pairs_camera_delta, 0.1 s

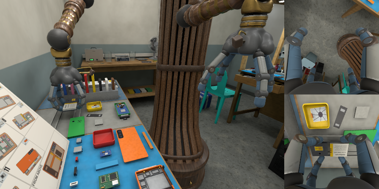R -338 42 668, -2 93 37, -44 33 -84, 83, tips 0 -51 179, 52 -1 178, -1 51 178, -53 1 179. L 310 -24 469, -2 93 38, -100 -2 1, 195, tips 0 110 179, 110 0 179, 0 -110 179, -110 0 179. Base. Camera 362, 2 -93 -37

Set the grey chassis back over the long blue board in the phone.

R: position x=+51 y=-2 z=+8 rotation rx=+0.2 ry=+0.1 rz=-0.4 grip=-15 thumb thumb_x=+0 thumb_y=+9 thumb_z=-2 index index_x=-12 index_y=+4 index_z=-3 middle middle_x=+4 middle_y=-12 middle_z=-3 ring ring_x=+14 ring_y=-6 ring_z=-4 | L: position x=+0 y=+0 z=+0 | base forward=+0 left=+0 turn_left=+0.0
